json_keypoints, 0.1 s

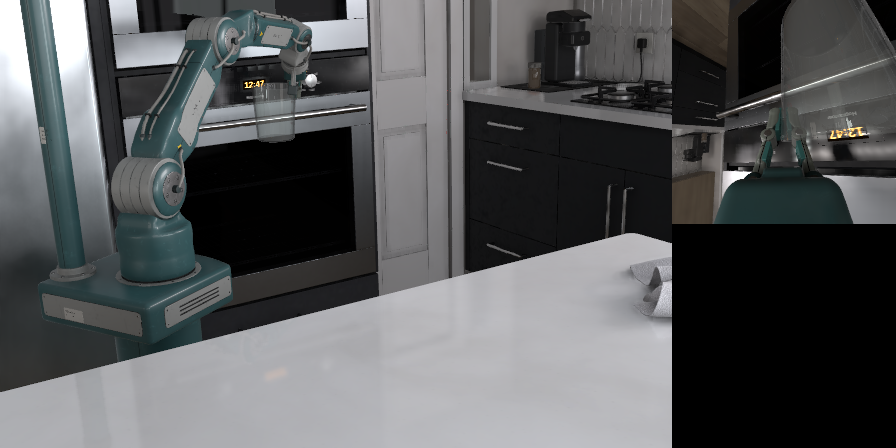R 736 129 175, 48 38 -79, -54 84 7, 4. Base. Camera -1103 -1098 435, 82 50 -28, 51 -86 -5
{"arm": {"points": [677.7, 83.4, 269.6, 742.2, 118.3, 173.8, 729.0, 138.8, 175.5]}, "base": [0.0, 0.0, 0.000]}

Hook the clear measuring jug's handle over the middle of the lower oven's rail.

{"arm": {"points": [673.9, 78.2, 238.8, 739.4, 118.2, 146.0, 728.3, 135.3, 147.7]}, "base": [0.0, -0.1, 0.000]}
